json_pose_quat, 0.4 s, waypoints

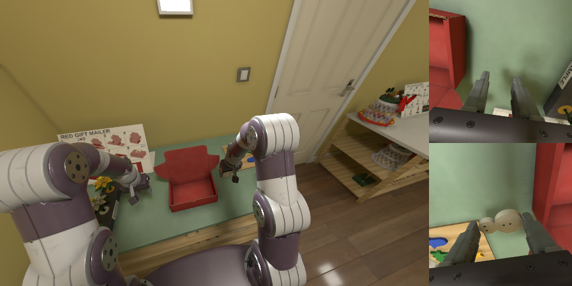R 464 -200 108, 26 1 -96, -4 100 0, 68. L 433 210 126, 15 -4 -99, -1 100 -4, 36. Base. Camera 24 -20 726, 73 -18 -66, -23 -97 0
{"right": {"position": [0.464, -0.200, 0.108], "rotation": [0.133, -0.022, 0.991, 0.002], "gripper": 0.068}, "left": {"position": [0.433, 0.210, 0.126], "rotation": [0.076, -0.006, 0.997, -0.022], "gripper": 0.036}, "base": [0.000, 0.000, 0.000]}

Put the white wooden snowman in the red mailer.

{"right": {"position": [0.450, -0.105, 0.109], "rotation": [0.126, -0.004, 0.992, 0.003], "gripper": 0.054}}
